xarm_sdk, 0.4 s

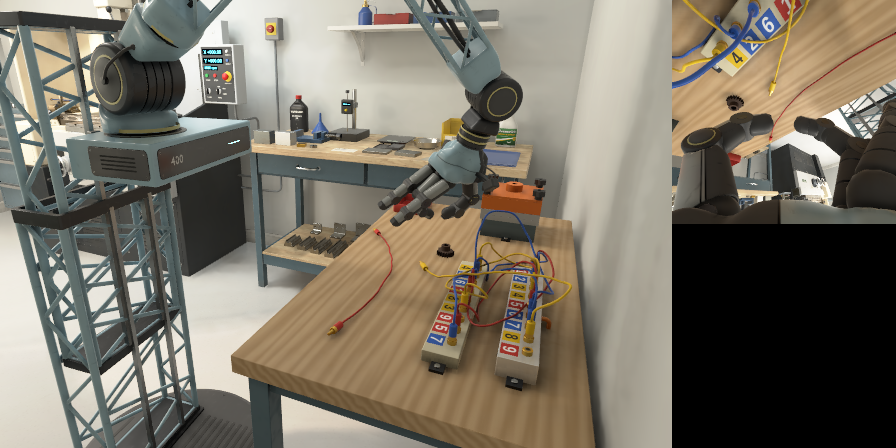R 648 178 1027, -32 13 -94, -70 -70 14, 25, tips 0 -25 158, 30 125 157, 0 23 160, -30 122 159. Base. Camera 752 -766 1350, -31 88 -35, 94 33 0
arm.set_servo_cartesian([648.2, 178.3, 1026.6, 171.5, 18.2, -47.8])
arm.set_gripper_position(138)
arm.move_thumb(0.0, -25.3, 157.9)
arm.move_index(30.3, 124.5, 157.0)
arm.move_middle(0.0, 22.7, 160.0)
arm.move_ring(-30.3, 122.1, 159.4)
base.move(0.0, 0.0, 0.0)

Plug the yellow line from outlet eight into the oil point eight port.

arm.set_servo_cartesian([635.3, 198.0, 993.7, 170.1, 25.4, -62.9])
arm.set_gripper_position(136)
arm.move_thumb(0.0, -25.4, 157.9)
arm.move_index(30.3, 125.2, 157.2)
arm.move_middle(0.0, 22.9, 160.1)
arm.move_ring(-30.3, 125.6, 155.9)
